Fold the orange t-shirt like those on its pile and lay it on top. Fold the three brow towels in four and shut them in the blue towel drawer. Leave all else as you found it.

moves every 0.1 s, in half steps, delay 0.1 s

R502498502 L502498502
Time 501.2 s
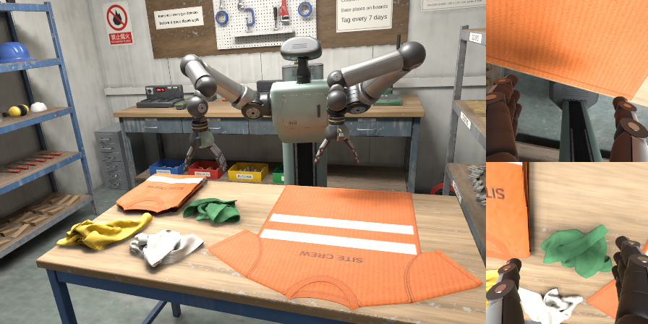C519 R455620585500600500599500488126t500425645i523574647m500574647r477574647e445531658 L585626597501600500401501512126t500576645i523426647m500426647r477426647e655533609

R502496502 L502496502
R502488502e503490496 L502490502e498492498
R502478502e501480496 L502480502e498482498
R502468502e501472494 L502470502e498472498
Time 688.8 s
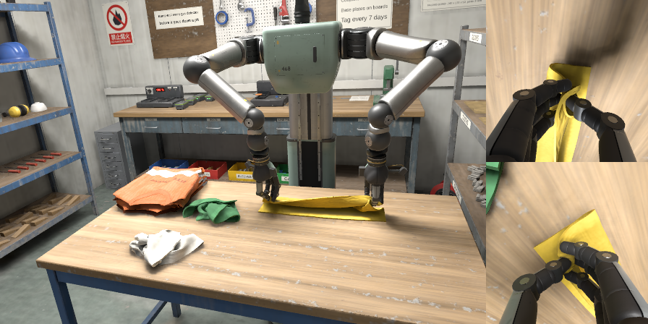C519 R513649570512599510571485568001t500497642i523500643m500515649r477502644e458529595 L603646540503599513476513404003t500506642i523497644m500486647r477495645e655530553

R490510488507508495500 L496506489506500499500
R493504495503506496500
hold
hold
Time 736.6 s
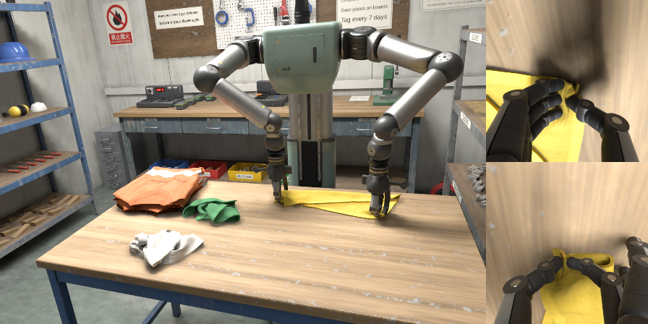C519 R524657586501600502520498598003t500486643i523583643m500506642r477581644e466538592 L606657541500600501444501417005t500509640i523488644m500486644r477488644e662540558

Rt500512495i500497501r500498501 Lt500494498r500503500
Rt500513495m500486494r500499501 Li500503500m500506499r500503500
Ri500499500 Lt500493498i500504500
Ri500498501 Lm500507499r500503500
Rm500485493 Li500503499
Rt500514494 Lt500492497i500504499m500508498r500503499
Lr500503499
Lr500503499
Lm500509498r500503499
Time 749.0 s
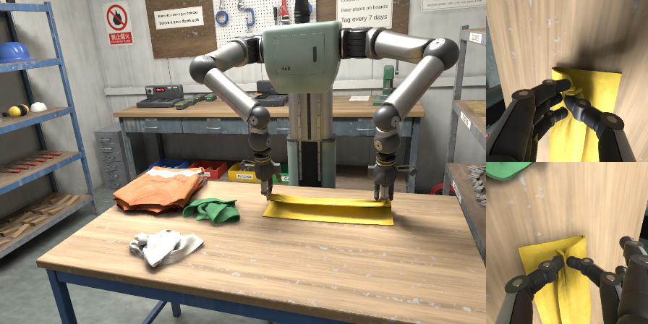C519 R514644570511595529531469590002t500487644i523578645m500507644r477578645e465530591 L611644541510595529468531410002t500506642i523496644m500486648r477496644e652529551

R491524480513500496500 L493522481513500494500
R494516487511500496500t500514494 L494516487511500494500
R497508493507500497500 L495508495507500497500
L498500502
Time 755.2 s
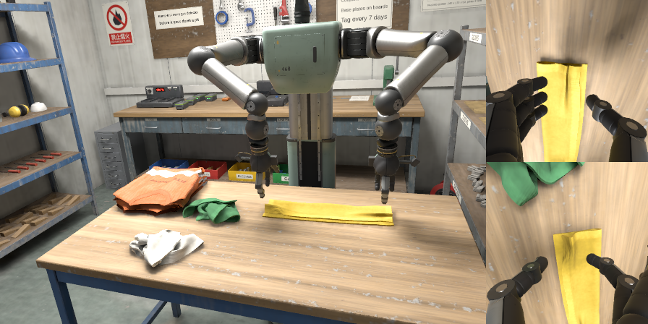C519 R510634557506598517533482593054t500464645i523602629m500535647r477602629e463521591 L608634531505599516467517407054t500536645i523465647m500465647r477465647e656523553

Rt500481504i500488510m500517503r500487510
Rt500472502i500478515m500531501r500478515 L499498504
Rt500469499i500475514m500531499r500476514
Rm500520497r500482509
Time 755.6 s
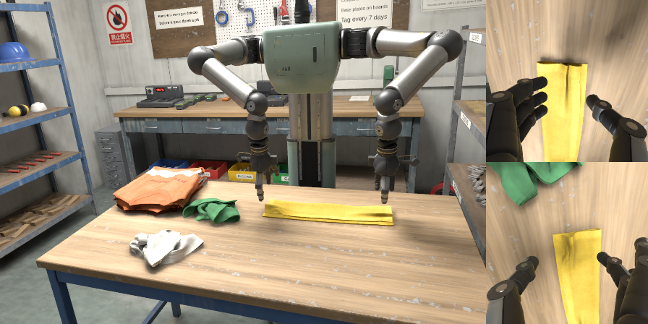C519 R510633557506598517533482593095t500445649i523588640m500557650r477588640e463521591 L608634531505599516467517407054t500536645i523465647m500465647r477465647e656523553

Rm500512497
Rt500492498
Rt500495498i500499501
R497498504t500498499i500497501m500499500r500497501 L500498502500496500500
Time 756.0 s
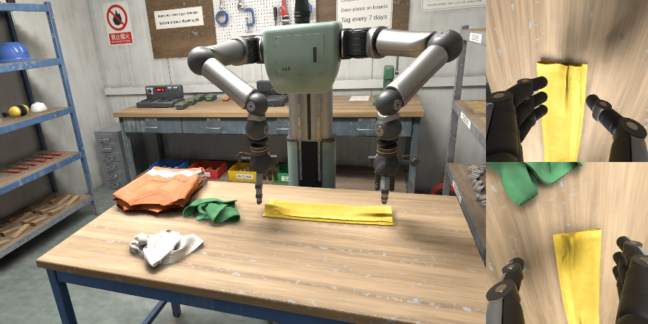C519 R510634557506598517533482593126t500427646i523575646m500573647r477574646e463521591 L608634531506599516467517407054t500536645i523465647m500465647r477465647e656523553

R493494507498500500500t500501500r500498501 L499500504500484498500
R486488512496500501500t500506502i500495501m500496501r500496501 L499504504498472498500
R481482517496500501500t500501499i500498500m500498500r500497500 L499506506496466497500
R478478522496500501500t500503499i500496500m500496500r500496500 L499506506496464499500e504504501
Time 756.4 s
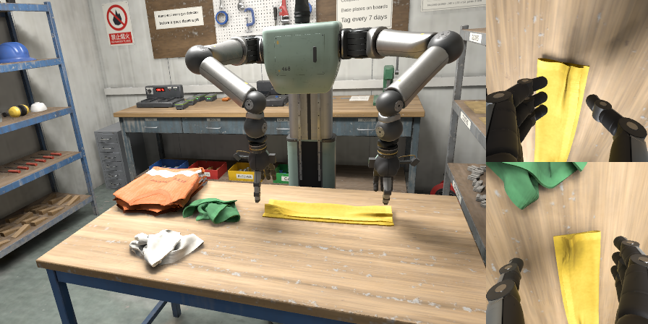C519 R508632559505599515533484593125t500428646i523570647m500571647r477571647e461520592 L608635532504599516481517403054t500536645i523465647m500465647r477465647e657524553

R475476524i500497499r500497499 L499506506496464499500
R471474523496500501500t500503499i500496499m500496499r500497499 L499508506494464497500i500501500m500501500r500501500
R469474525t500503499i500496499m500496499r500496499 L499510508494464497500
R469474527498500502500t500503500i500495500m500496500r500495500 L499510508496466499500
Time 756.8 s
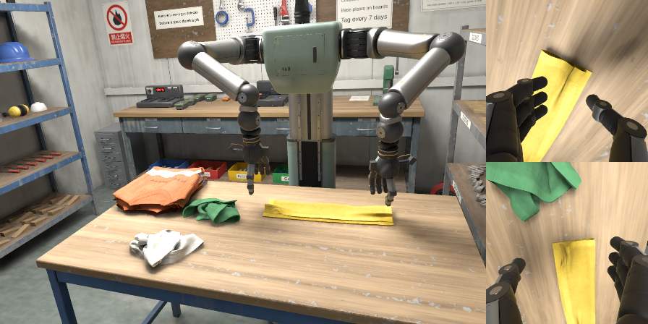C519 R503627563504599512533487594117t500431645i523566647m500566647r477567647e454516597 L608637532502599514508513401054t500536645i523465647m500465647r477465647e659525554

R466476528498500502500t500503500i500496500m500495500r500495500 L499510508496466499500
R466478530496500501500t500503500i500495500m500495500r500495500 L499512508496464497500t500499500
R464480530t500504500i500496500m500495500r500495500 L499512508496464497500
R462482530498500502500t500505500i500495500m500495500r500495500e472482530 L499512508496466499500
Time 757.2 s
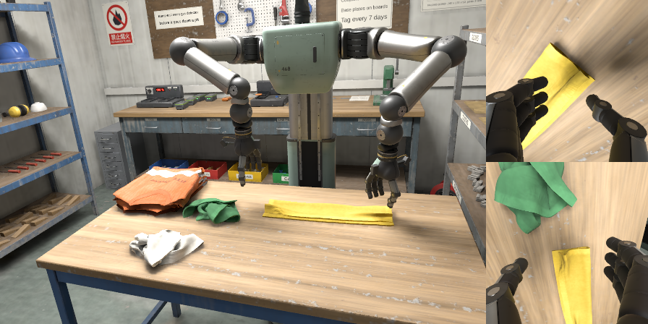C519 R496622569504600509533490594108t500435645i523560646m500560647r477561646e446512603 L608640534500599511535511407053t500536645i523465647m500465647r477465647e661527556

R460484531496500501500i500495500m500495500r500495500e469482535 L499512508496466499500
R457488535496500501500t500504500i500495500m500495500r500495500 L499512508496464497500i500501500m500501500
R450490538t500503500i500495500m500495500r500495500 L499512508496464497500
R444490541498500502500t500505500i500495500m500495500r500495500 L499512508496466499500
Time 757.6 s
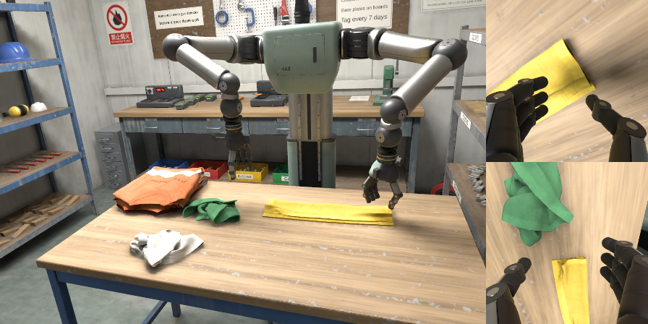C519 R487619575503600507533493594098t500440645i523555646m500555647r477555646e438509612 L607643535499600508558508419053t500536645i523466647m500466647r477465647e663530557

R440488542496500501500t500507499i500495500m500495500r500495500 L499512508496466499500
R439490546496500501500t500505499i500495500m500495500r500495500 L499510508496464497500r500501500
R441492544496500501500t500507500i500495500m500495500r500495500 L499508508496464499500
R442492540t500504500i500495500m500495500r500495500e465512569 L501510506496464499500e498504500
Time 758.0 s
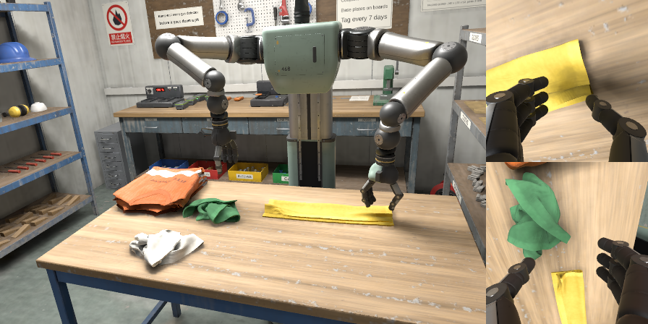C519 R473617584502600504533496594086t500446645i523549646m500549646r477549646e429508626 L607645536498600505578505437052t500536645i523466647m500466647r477466647e664533558

R448492537498500502500t500506500i500495500m500495500r500495500e470516566 L501508504496466497500e498506500
R455494535497500504500i500494500m500495500r500495500e477510559 L499506504496466497500t500499500e498510502
R462494528495500503500t500507500i500495500m500495500r500495500e486504546 L499506506496464499500i500501500m500501500
R474496520t500504500 L499504504496468499500
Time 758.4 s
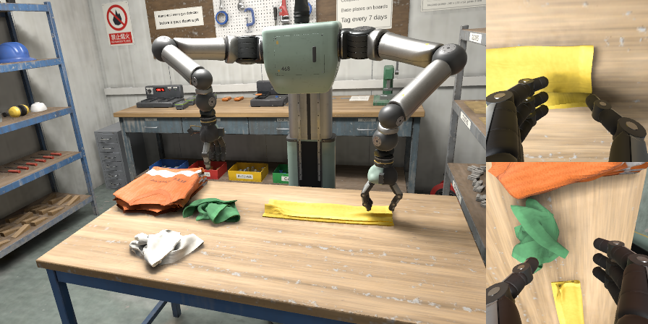C519 R462616592501600501533498594075t500451645i523543646m500544646r477544646e422510641 L607647537498600502592502460052t500536645i523466647m500466647r477466647e664534559

R488496512t500504500 L502500502498480500500
Rt500503500
Rt500504500
Rt500504500i500497500m500497500r500497500
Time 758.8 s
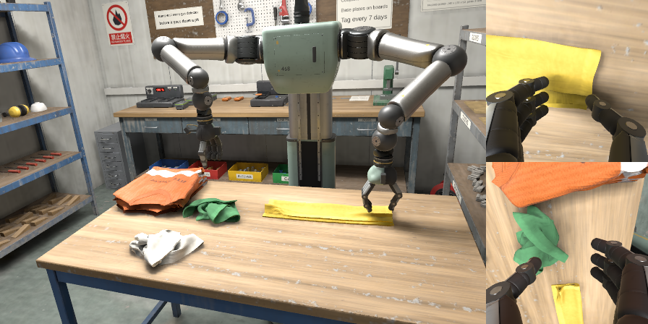C519 R460615593500600501533499594069t500455645i523541646m500541646r477541646e421511646 L607648537498600500596502472051t500535645i523467647m500467647r477466647e665535560

Rt500501500i500499500m500499500r500499500
Rt500503500i500498500m500498500r500498500
Rt500501500i500501500m500501500r500501500 L501498504
hold
L502500502
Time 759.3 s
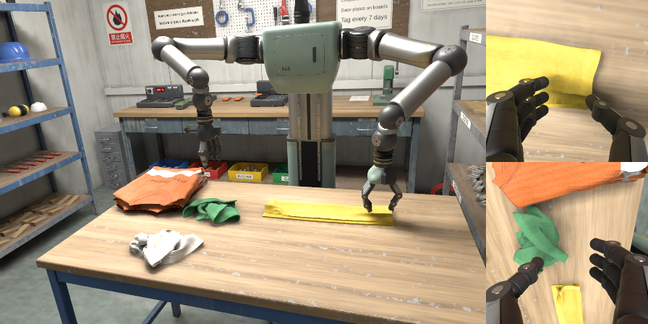C519 R460615593500600501533499594064t500458645i523540646m500540647r477540646e421511646 L607648537498600500596502472051t500535645i523467647m500467647r477466647e665535560

hold
hold
hold
L500504502
L499512504
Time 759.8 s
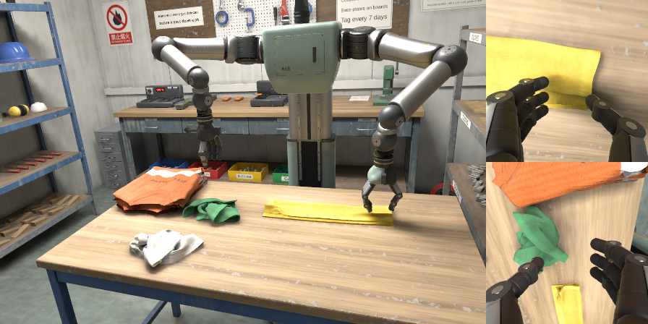C519 R460615593500600501533499594065t500458645i523540646m500540646r477540646e421511646 L607648537498600500596502472051t500535645i523467647m500467647r477466647e665535560

L501520504
L499524504
L499524504
L499522506
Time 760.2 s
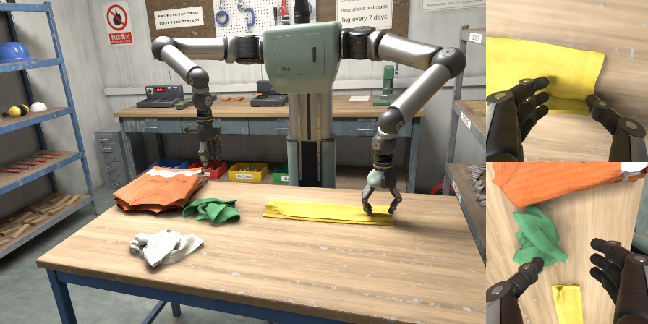C519 R460615593500600501533499594065t500458645i523540646m500540646r477540646e421511646 L607652537499600501596502472051t500535645i523467647m500467647r477466647e664537559

L499518504
L499514504r500501500
L502510502
hold
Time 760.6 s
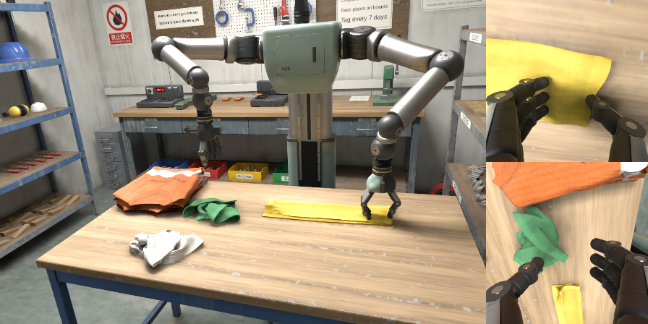C519 R460615594500600501533499594065t500458645i523540646m500540646r477540646e421511646 L606655538498600500596502472050t500535645i523467647m500467647r477467647e663539559

Lt500495499i500502500m500502500r500502500
Lt500490498i500504499m500504499r500505499
Lt500488497i500506499m500506499r500506499
L504508503t500489498i500506499m500506499r500506499
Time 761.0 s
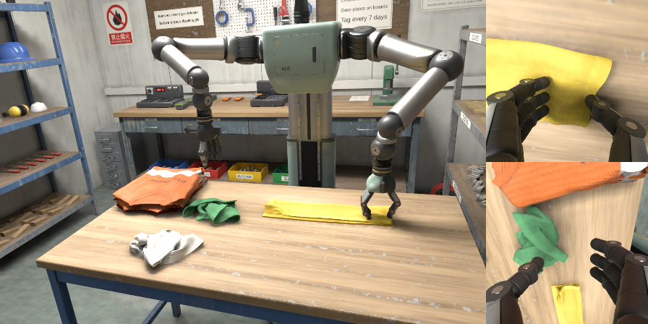C519 R460615594500600501533499594065t500458645i523540646m500540646r477540646e421511646 L606656538498600500596502472047t500533645i523468646m500468646r477468646e663539559

Lt500492499i500506500m500506500r500506500
Lt500494499i500506500m500506500r500506500
Lt500495500r500506500
Lt500495500i500506500m500505500r500506500
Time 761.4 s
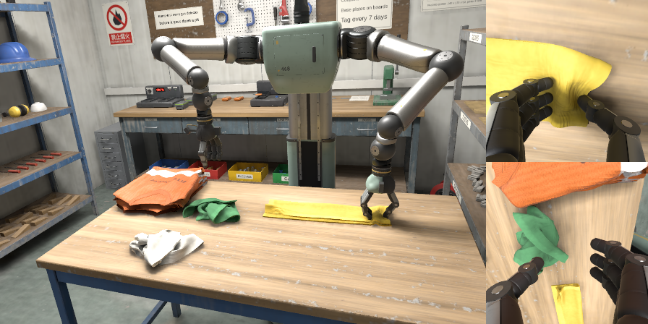C519 R460615594500600501533499594065t500458645i523540646m500540646r477540646e421511646 L606656538498600500596502472032t500523643i523474646m500474646r477473646e663539559

Lt500495500m500505500r500505500
Lt500495500i500505500m500505500r500505500
Lt500495499i500505500m500505500r500505500
Lt500495499i500505500m500505500r500505500
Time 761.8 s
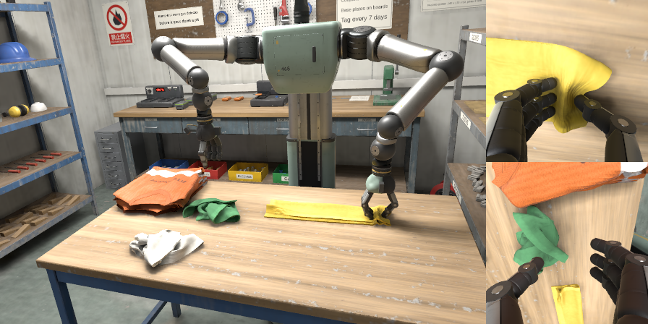C519 R460615594500600501533499594065t500458645i523540646m500540646r477540646e421511646 L606656538498600500596502472022t500519643i523478645m500478645r477478646e663539559

Li500505499r500505499
Lt500496499m500504499r500505499
Li500504500m500504500
Lt500497500r500504500
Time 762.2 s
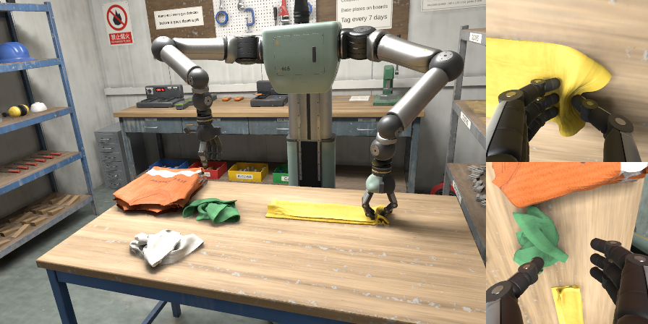C519 R460615594500600501533499594065t500458645i523540646m500540646r477540646e421511646 L606656538498600500596502472015t500515642i523482645m500482645r477482645e663539559

Li500503500m500503500
Lt500497500i500503500m500503500r500503500
Li500503500m500504500r500504500
Lt500496500i500503500
Lt500496499i500504499m500504499
Lm500505499r500504500
Lt500496499i500504500
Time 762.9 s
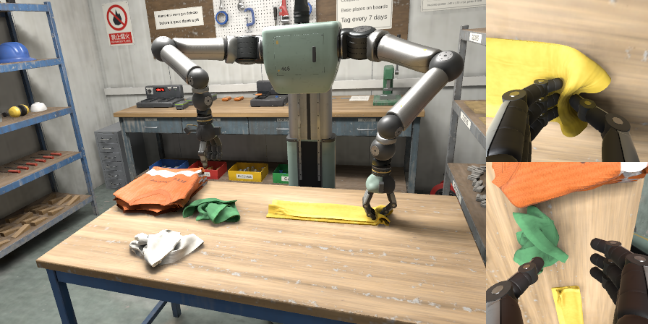C519 R460615594500600501533499594065t500458645i523540646m500540646r477540646e421511646 L606656538498600500596502472010t500512642i523486645m500485646r477485646e663539559

Li500503500r500504499
Li500503500m500505499
Lt500495498r500504499
Li500503499
Lm500506499
L504500503
L499490504e493490493
L495476505
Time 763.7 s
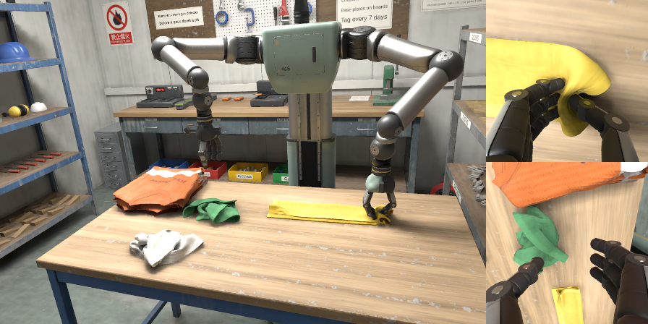C519 R460615593500600501533499594065t500458645i523540646m500540646r477540646e421511646 L606655538498600500596502472009t500512642i523488645m500485646r477487645e663539559

L489462504
L487454506
L482450507i500502500
L480452509
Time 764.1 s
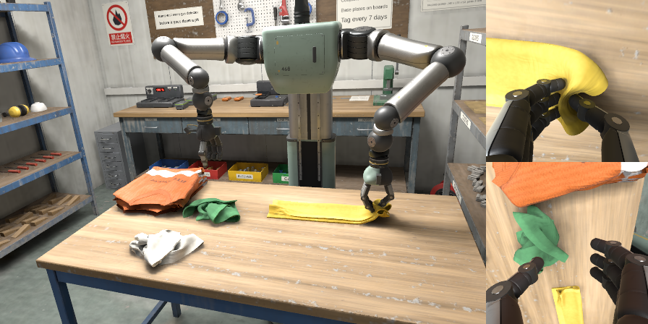C519 R460615593500600501533499594065t500458645i523540646m500540646r477540646e421511646 L603647539498600500596502472009t500512642i523489645m500485646r477488645e663536558

L478454508
L476456508500500498500r500503499
L472456509499500496500m500506498
L465456512499502496500
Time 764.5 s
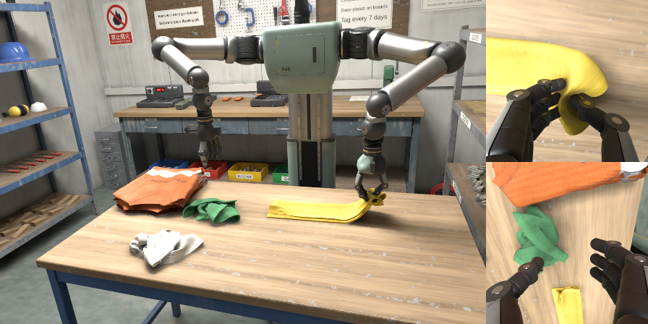C519 R460615593500600501533499594065t500458645i523540646m500540646r477540646e421511646 L598638540499600500596501472009t500512642i523490645m500485646r477488645e662532557

L459454515499502496500t500494498
L452454516499500494500e448474470
L448456517499500494500e435458466
L446460517499502494500i500502499e427446464
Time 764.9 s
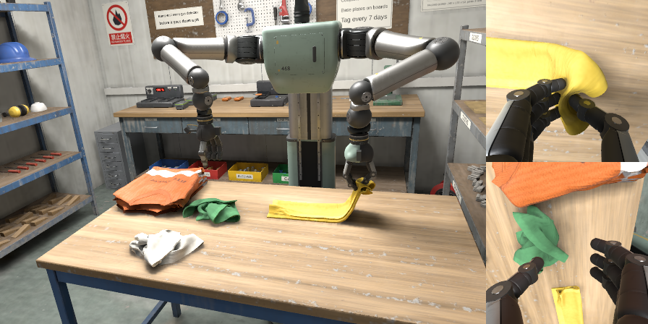C519 R460615593500600501533499594065t500458645i523540646m500540646r477540646e421510646 L589628543503600499596497471008t500512643i523490645m500485646r477489645e654528552

L444466518499502496500e426452470
L444470518497500495500e419456477
L444478518499500496500e418468481
L443492520499502494500e413482484
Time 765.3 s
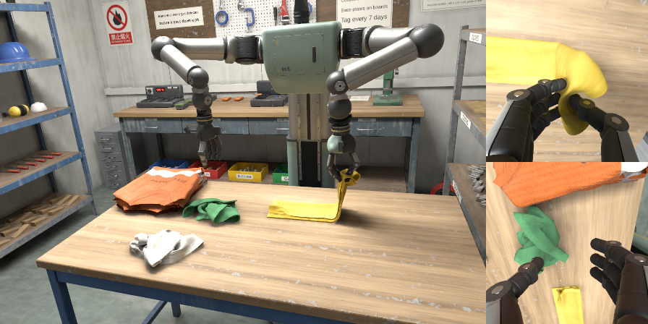C519 R460615593500600501533499594065t500458645i523540646m500540646r477540646e421510646 L577621546507600497595492471008t500512643i523490645m500485646r477489645e639517546

L441498522497502491500e401480488
R502498500 L437502523496500489500e392486493
L433502522496500489500e388484500
L433508524498502489500m500506498e384488510
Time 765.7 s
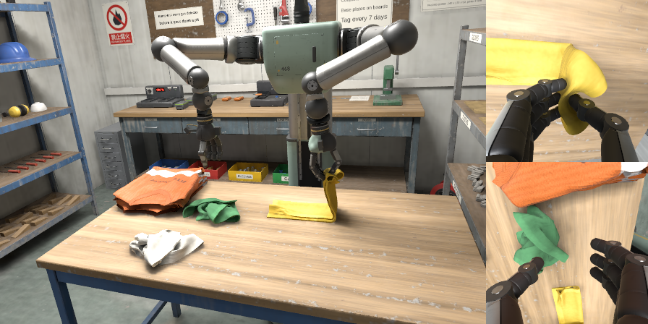C519 R460615593500600501533499594065t500458645i523540646m500540646r477540646e421510646 L563621550514599495594485470008t500512643i523490645m500486646r477489645e618513543

L433508522496502491500e389494516
L437510523496502491500e394492523
L441510522496502491500e397496530
L445516521497502491500
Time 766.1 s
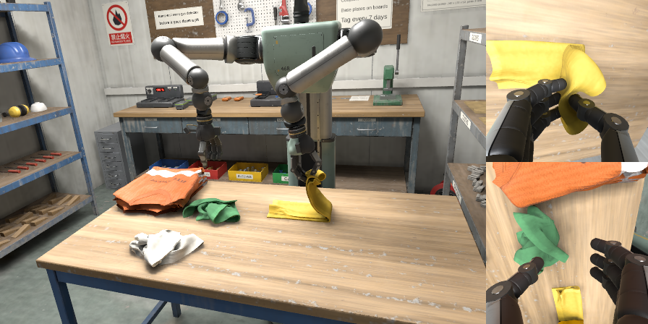C519 R460615593500600501533499594065t500458645i523540646m500540646r477540646e421510646 L549623554522597492592477469008t500511643i523490645m500486646r477489645e594511546

L450520517497500491500
L452528518497500491500
L454536518497502493500
L454542518497502493500
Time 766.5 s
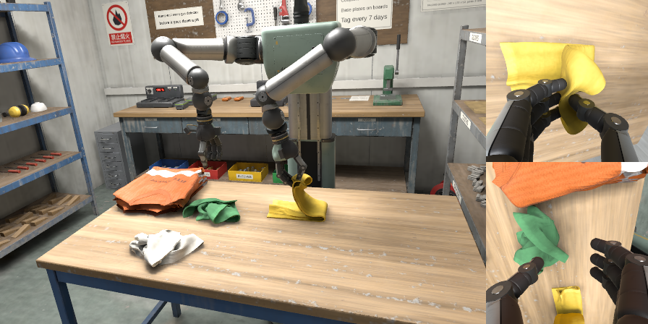C519 R460615593500600501533499594065t500458645i523540646m500540646r477540646e421511646 L537629558529595490590470470008t500511643i523490645m500486646r477489645e576515553

L458546517497500493500
L463546516497500493500
L467544512497502493500
L472536511497502493500
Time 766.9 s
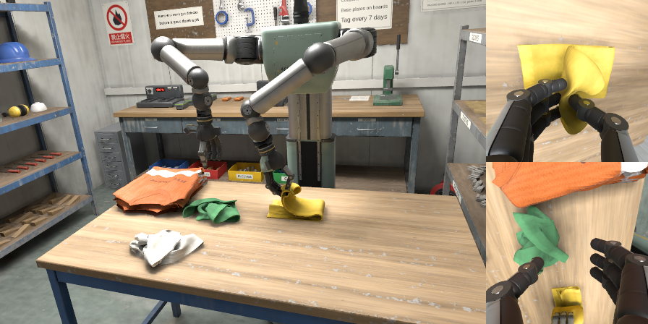C519 R460615593500600501533499594065t500458645i523540646m500540646r477540646e421511646 L528639561534593488588464470007t500511643i523490645m500486646r477489645e562525562

L478526510497502493500
L486516508497500495500e476538532
L497506504498500498500r500502500e491528515
hold
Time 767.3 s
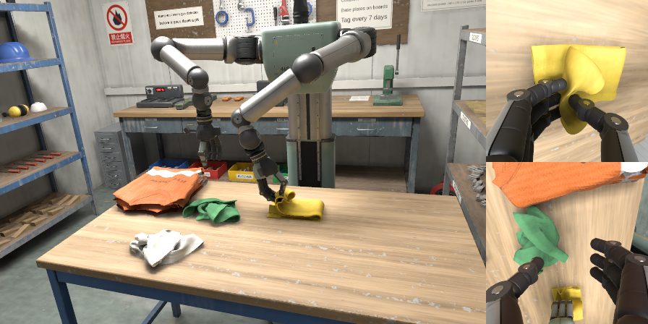C519 R460615593500600501533499594065t500458645i523540646m500540646r477540646e421510646 L523644562538591487586459470007t500511643i523491645m500486646r477489645e554533571

hold
Lm500506498
L502498502t500494498r500502499
hold
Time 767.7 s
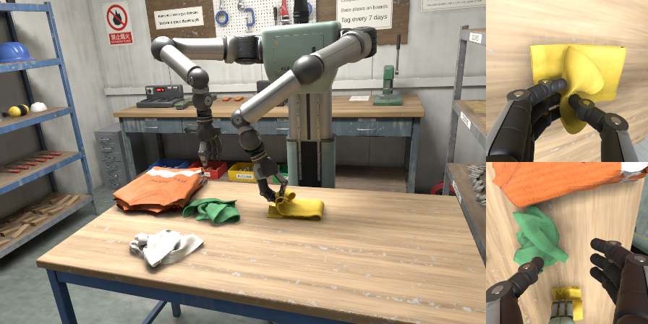C519 R460615593500600501533499594065t500458645i523540646m500540646r477540646e421510645 L524644562538591487586459470007t500511643i523491645m500486646r477490645e554534571

hold
Li500502500
hold
Lm500507498
hold
Lr500502499
hold
L504498501
L515490497502500502500
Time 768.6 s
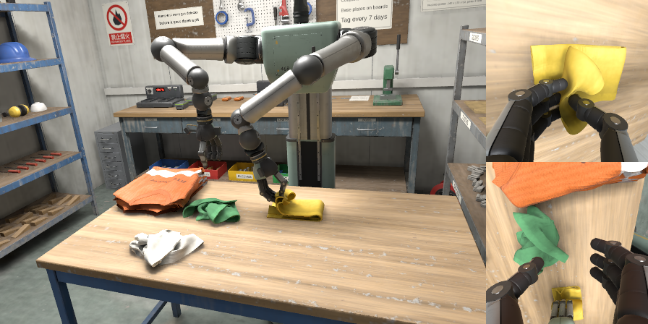C519 R460615593500600501533499594065t500458645i523540646m500540646r477540646e421510646 L523644562538591486586459470007t500511643i523491645m500486647r477490645e554534571

L528478493503500507500r500502500
L541468487502500511500
L550460485502500511500e559452444
L554458483504500511500t500493498e560438450
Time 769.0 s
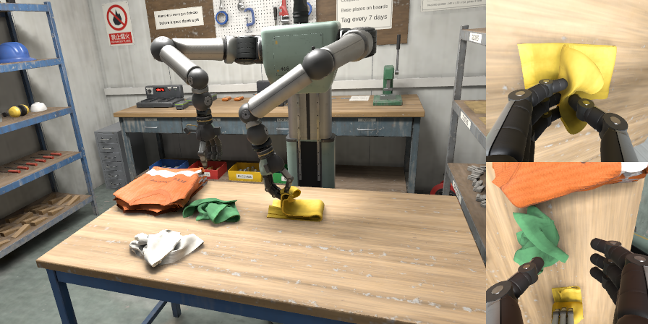C519 R460615593501600501533499594065t500458645i523540646m500540646r477540646e421510646 L530639560533594488588465469007t500511643i523491645m500486647r477490646e562530563

L558458484504500509500r500503499
L560466482504500509500i500502500
L558474482504500509500m500508498
L558482482504500509500r500503499
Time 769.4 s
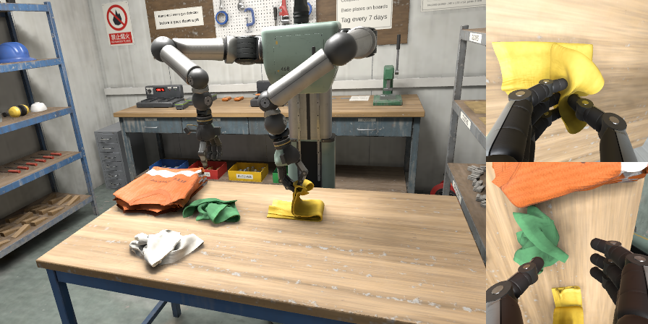C519 R460615593501600501533499594065t500458645i523540646m500540646r477540646e421510646 L542632556526596490590472468006t500510643i523492645m500486647r477491646e577518552

L560488482503500509500t500493497i500503499
L565492479503498509500m500509497r500503499
L569494480503500509500
L571494480503500509500r500503499
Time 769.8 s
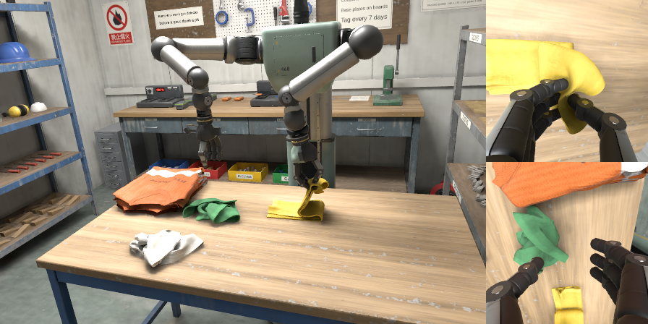C519 R460615593501600501533499594065t500458645i523540646m500540646r477540646e421511646 L554629552520598493592479468006t500510644i523493645m500486647r477491645e594515546

L567494480503500509500
L562496481504500509500
L553496485504500509500r500503499
L541496489503500509500
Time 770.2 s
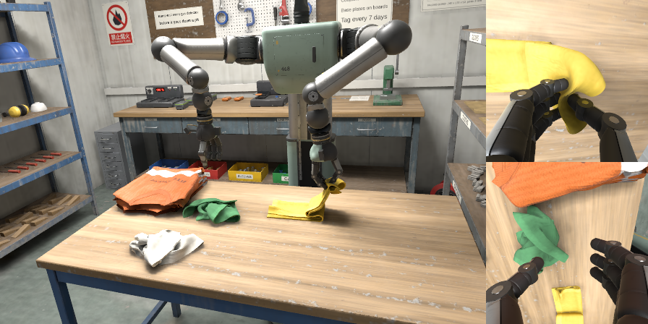C519 R460615593500600501533499594065t500458645i523540646m500540646r477540646e421511646 L568629548513599496593486467006t500510643i523493645m500486647r477492645e614513543

L526498492503500507500
L508500499500500498500
L489500506496500489500
L469502513495500485500
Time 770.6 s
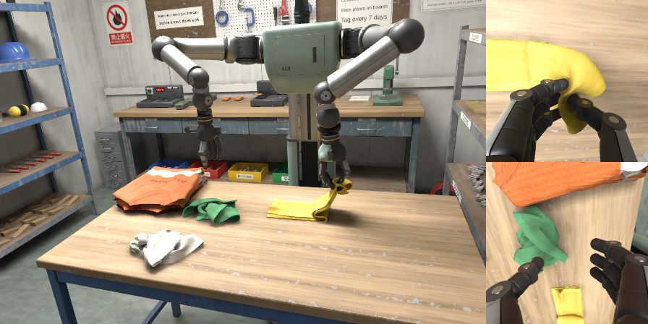C519 R460615593500600501533499594065t500458645i523540646m500540646r477540646e421511646 L572629547512599496594488467006t500510643i523493645m500486647r477492645e622512543

L456502516495500485500
L447504521493500484500e392508511
L445506523493500484500e387502518
L445506521493500482500e390510525
